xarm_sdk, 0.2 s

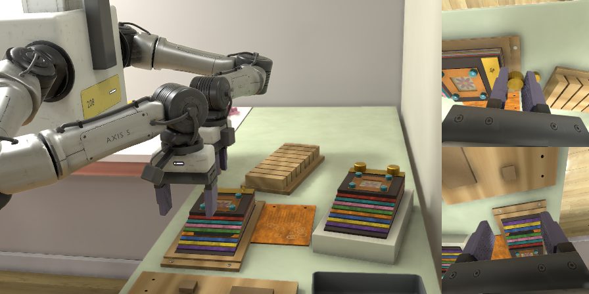R 407 -375 142, 0 0 -100, -100 0 0, 70. L 369 -46 92, 0 0 -100, 24 97 0, 24. Base. Camera 690 -1206 524, -24 92 -30, 97 23 -6
right.set_servo_cartesian([407.3, -374.8, 142.5, -179.9, 0.0, -90.1])
right.set_gripper_position(633)
left.set_servo_cartesian([369.1, -45.9, 92.4, -179.9, 0.1, 166.0])
left.set_gripper_position(213)
base.move(0.0, 0.0, 0.0)

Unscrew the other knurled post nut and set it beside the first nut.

right.set_servo_cartesian([407.5, -374.9, 142.8, -179.9, 0.0, -90.1])
left.set_servo_cartesian([370.2, -29.0, 91.4, -180.0, -0.3, 136.5])
left.set_gripper_position(0)
base.move(0.2, 0.0, 0.0)
